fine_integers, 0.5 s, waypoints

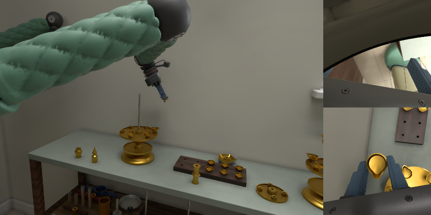R 864 -74 292, 38 -33 -86, -66 -75 -1, 33. L 561 522 430, 0 0 -100, 0 -100 0, 110. Base. Camera 150 -852 500, 65 72 -24, 75 -66 6
86437,-7368,29232,26902,-10086,7272,3263,56136,52193,43024,-31412,-10,39,11000,0,0,0

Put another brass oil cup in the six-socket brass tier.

76712,22,23327,21849,-16949,5882,9,56178,52163,43045,-31419,-7,30,11000,4,0,0
